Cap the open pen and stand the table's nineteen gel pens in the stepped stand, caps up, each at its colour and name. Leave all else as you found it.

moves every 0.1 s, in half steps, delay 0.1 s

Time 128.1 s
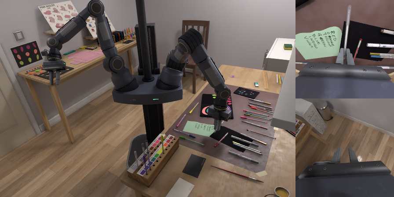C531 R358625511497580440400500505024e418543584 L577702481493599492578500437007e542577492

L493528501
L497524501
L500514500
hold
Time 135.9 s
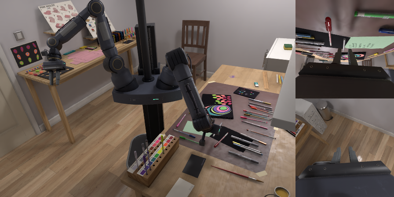C531 R358625511498580440400500505024e418543584 L571698476542570558419500559020e525593483

hold
hold
L504500502
hold
L504500502
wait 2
L492472489
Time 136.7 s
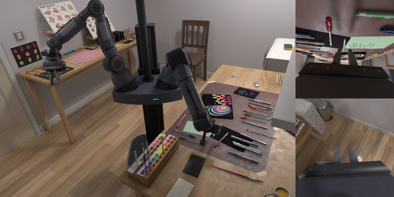C531 R358625511498580440400500505024e418543584 L572698476541570558419500559020e525593483

L482442475
L474418464
L472412463
L478424468
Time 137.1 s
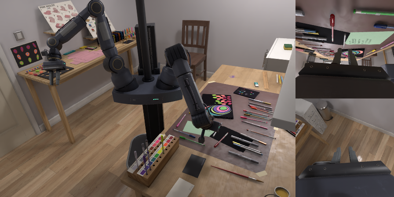C531 R358625511498580440400500505024e418543584 L568688472542571557419500559020e524588486

L482440475
L490466488
hold
hold
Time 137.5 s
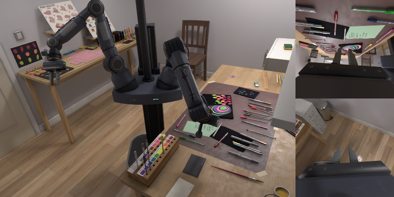C531 R358625511498580440400500505024e418543584 L565676466541571557419500559020e523582489

hold
hold
L511514517
L524530533
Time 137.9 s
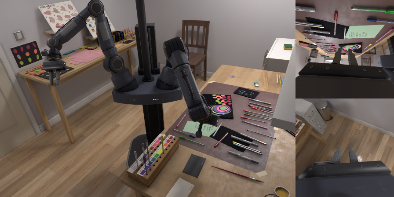C531 R358625511498580440400500505024e418543584 L564675466541570558419500559020e523582489

L531552541
L528566537
L520572531
L514568521e497542480
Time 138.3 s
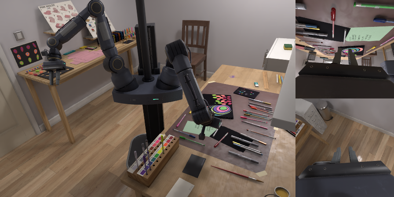C531 R358625511498580440400500505024e418543584 L570687474541570558419499559020e525585487

L511554514
L507538508
L503520506
L501508503
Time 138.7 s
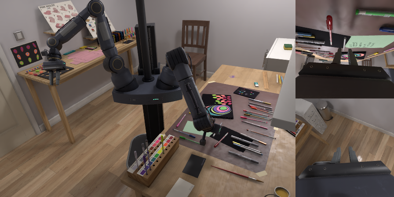C531 R358625511498580440400500505024e418543584 L572698476541570558419499559020e525593483

hold
hold
L492470489
L483440476
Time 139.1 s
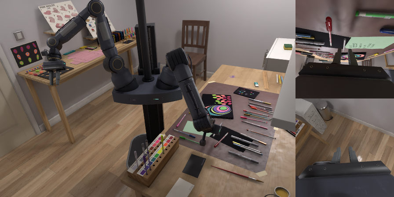C531 R358625511498580440400500505024e418543584 L572698476541570558419499559020e525594483

L475418465
L472414463
L474422467
L481440476
